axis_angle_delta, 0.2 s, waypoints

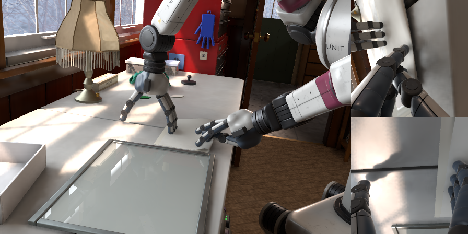R 536 -425 759, 3 -3 -100, -71 71 -5, 126, tips 0 -75 145, 23 74 146, 0 74 146, -23 74 146. L 454 -241 753, 31 -75 -59, -22 54 -81, 0, tips 0 -29 138, 23 -9 155, 0 -38 157, -23 -9 155. Camera 987 383 1080, -53 -79 -31, -84 53 9

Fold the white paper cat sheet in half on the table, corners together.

right position: 0.1 0.0 -0.2; rotation: -0.74 -0.66 -0.09 0.7; thumb: 0.0 0.0 0.0; index: 0.0 -0.2 0.1; middle: 0.0 -0.1 0.0; ring: 0.0 -0.1 0.1
left position: 0.0 0.0 -0.3; rotation: 0.92 -0.03 -0.39 0.1; thumb: 0.0 -0.8 -0.6; index: 0.0 0.0 0.0; middle: 0.0 2.8 -0.2; ring: 0.0 0.0 0.0
